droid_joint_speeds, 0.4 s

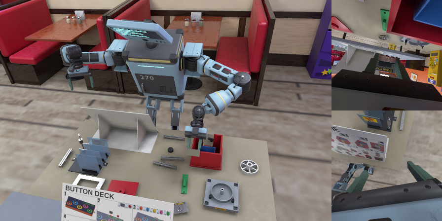R joints 104 80 -48 127 103 -106 23, 376 -372 346, 16 7 -98, 42 -91 0, 110. L joints 102 68 -99 117 13 -49 -95, 591 339 164, 85 1 -52, -1 100 0, 44. Torso joints 416. Base. Camera 1491 469 1074, -78 -23 -58, -25 97 -5

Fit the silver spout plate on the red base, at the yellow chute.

[0.00, -0.01, 0.00, -0.01, -0.01, 0.00, 0.00, 0.00, 0.00, -0.01, 0.00, -0.01, 0.01, 0.01, 0.00, 0.69, 0.000, -0.274, 0.061, 0.015]
